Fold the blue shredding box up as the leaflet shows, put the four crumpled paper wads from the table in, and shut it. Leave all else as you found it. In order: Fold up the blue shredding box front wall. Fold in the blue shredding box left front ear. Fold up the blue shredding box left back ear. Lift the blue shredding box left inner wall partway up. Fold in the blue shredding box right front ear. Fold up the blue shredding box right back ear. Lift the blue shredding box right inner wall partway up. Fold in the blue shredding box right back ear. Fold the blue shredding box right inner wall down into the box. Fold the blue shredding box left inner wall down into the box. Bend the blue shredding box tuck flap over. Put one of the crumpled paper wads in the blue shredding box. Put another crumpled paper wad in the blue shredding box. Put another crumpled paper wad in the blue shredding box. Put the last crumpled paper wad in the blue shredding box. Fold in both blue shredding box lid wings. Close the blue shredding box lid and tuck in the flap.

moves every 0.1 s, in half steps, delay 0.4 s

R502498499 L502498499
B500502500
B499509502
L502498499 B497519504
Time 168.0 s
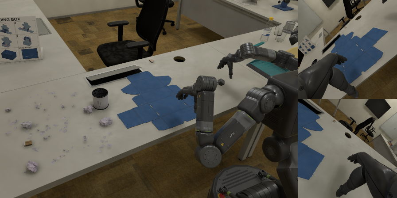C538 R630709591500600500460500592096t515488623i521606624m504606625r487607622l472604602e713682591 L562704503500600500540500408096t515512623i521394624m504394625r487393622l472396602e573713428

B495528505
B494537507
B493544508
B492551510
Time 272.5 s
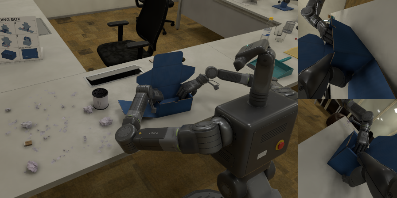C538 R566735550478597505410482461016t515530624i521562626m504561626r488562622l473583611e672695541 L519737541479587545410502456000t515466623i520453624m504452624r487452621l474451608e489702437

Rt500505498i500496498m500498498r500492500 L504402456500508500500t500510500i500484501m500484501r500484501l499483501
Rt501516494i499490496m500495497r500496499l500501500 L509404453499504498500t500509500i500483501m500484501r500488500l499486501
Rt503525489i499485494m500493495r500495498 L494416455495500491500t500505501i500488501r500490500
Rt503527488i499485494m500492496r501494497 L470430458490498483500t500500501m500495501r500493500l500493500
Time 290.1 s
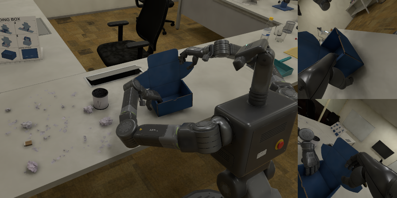C538 R556671545473594523428465560029t515525624i521569625m504569625r488569621l472577609e657664548 L520737531512598518407517469029t515475624i521431626m504431626r487431621l472429609e490699442

R466454525507538503500
R460484550504534502500e444478480
R458512570503528501500e453494484
R474520553503518501500 L503504498
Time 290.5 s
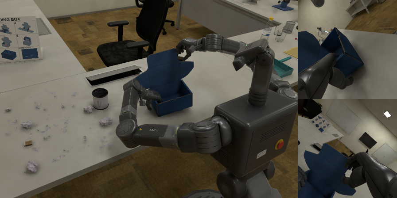C538 R550659549479592533450461577028t515525624i521569625m504569625r488569621l472572609e642654546 L520737531512598518407517469029t515475624i521431626m504431626r487431621l472429609e490699442

R492508521
hold
hold
hold
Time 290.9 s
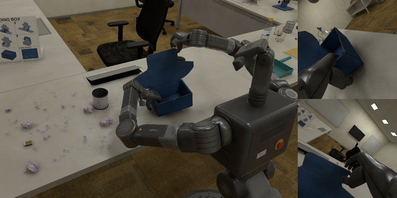C538 R541658560486591539469458585028t515525624i521569625m504569625r488569621l472571609e629649541 L520737531512598518407517469029t515475624i521431626m504431626r487431621l472429609e490699442

R502500499
hold
R503500498
hold
hold
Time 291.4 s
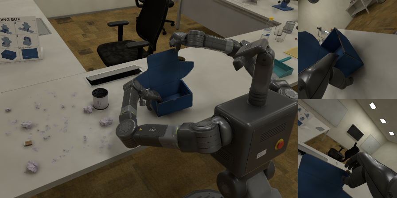C538 R541658561486591540470458585028t515525624i521569625m504569625r488569621l472571609e628649541 L520737531512598518407517469029t515475624i521431626m504431626r487431621l472429609e490699442

hold
R512516497498502501500t500505500i500496500m500495500r500496500l501495500
R523530495498504501500
R520534497500504500500i500495500m500495500r500496500l500495500
R509528499t500504500i500495500m500495500r500496500l500495500
R502522499t500504500i500495500m500495500r500496500l500495500
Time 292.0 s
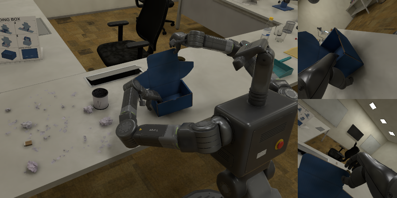C538 R541659561486591540470458585028t515525624i521568625m504569625r488569621l472571609e628649541 L520737531512598518407517469029t515475624i521431626m504431626r487431621l472429609e490699442

R502514499t500504500i500495500m500495500r500496500l500495500
R502506499t500504500i500495500m500495500r500496500l500495500
Rt500504500i500495500m500495500r500496500l500495500
Rt500504500i500495500m500495500r500496500l500495500
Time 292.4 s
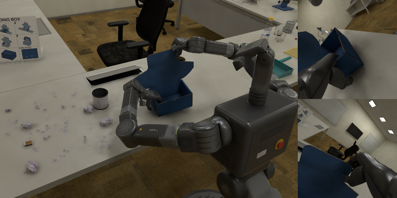C538 R544666561487591540472458586016t515531624i521562625m504562625r488563621l472564609e631653543 L520737531512598518407517469029t515475624i521431626m504431626r487431621l472429609e490699442

R502498496t500505500i500495500m500494500r500496500l500495500
R507500481508500502500t500504499i500498499m500499499r500493500l500495500
R512502467516500507500t501510496i499496498m500499498r500494500
R512504467521500508500t502516493i499494497m500498497
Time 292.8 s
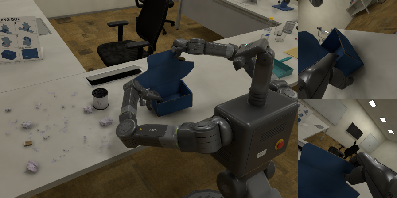C538 R544667561487591540472458586005t515536625i521556626m504556626r488558621l472558609e631655543 L520737531512598518407517469029t515475624i521431626m504431626r487431621l472429609e490699442

R510502475523500507500m500496498e503498501
R510504478523500507500t502514495i500492497m500494498r500498500l500499500
R508504479521500508500
R507506481521500508500
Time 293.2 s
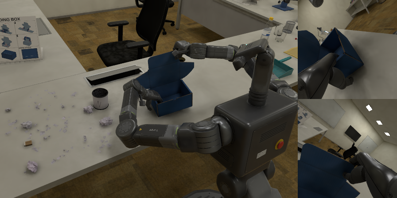C538 R545668557484587546473451583000t515539624i521554625m504554625r488551621l472552609e631655543 L520737531512598518407517469029t515475624i521431626m504431626r487431621l472429609e490699442

R507506484523500507500
R506508487525500506500
R506510487526500508500
R506512487526502508500e492502498
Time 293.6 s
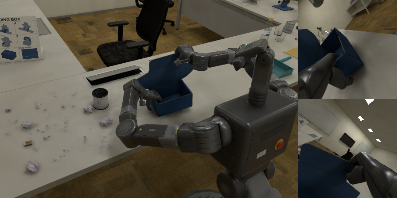C538 R547668553480578560476437574000t515539624i521553625m503554625r488549621l472551609e632655543 L520737531512598518407517469029t515475624i521431626m504431626r487431621l472429609e490699442

R504514488523502507500
R503516486523500507500
R503518486523500507500
R503524486515500502500m501493496
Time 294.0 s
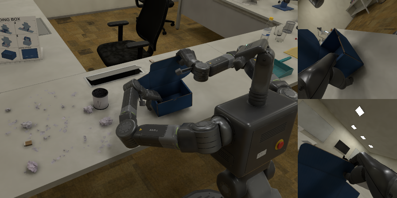C538 R548669551476565572480424562000t515539624i521553625m503554626r488549621l472551609e631657543 L520737531512598518407517469029t515475624i521431626m504431626r487431621l472429609e490699442

R502528485e492586502
R502536485502500499500e498638501
R505540490t503511496m501490495e500624493
R503528493e500564493
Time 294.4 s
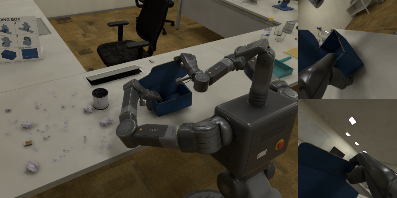C538 R549671548473551582485414549000t515540623i522553625m503555626r488549621l472551609e629658543 L520737531512598518407517469029t515475624i521431626m504431626r487431621l472429609e490699442

Re500526496
hold
R497506499 Lt501498500
Rt503507497i499493497m501490495 Lt501497500
